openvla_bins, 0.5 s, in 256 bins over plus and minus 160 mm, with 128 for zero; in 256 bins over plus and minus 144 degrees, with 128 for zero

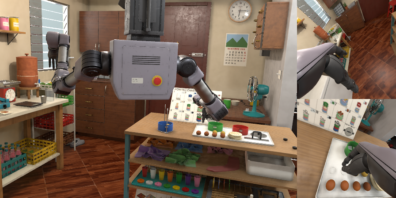R 398 155 1918, -21 95 21, 57 -5 82, 0, tips 15 39 125, 21 52 126, 5 44 74, -11 40 66, -27 38 60. L -582 -187 1715, -4 98 18, 23 18 -96, 96, tips 15 12 123, 26 -105 124, 5 -106 125, -16 -106 122, -40 -102 103. Base. Camera 1357, 4 -98 -18

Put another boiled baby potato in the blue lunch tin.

186 144 117 128 130 128 55 128 117 128 129 138 128 128 128 128 128 128 128 128 128 128 128 128 128 128 128 128 255 128 128 128 128 128 128 128 128 128 128 128 128 128 128 128 128 128 128
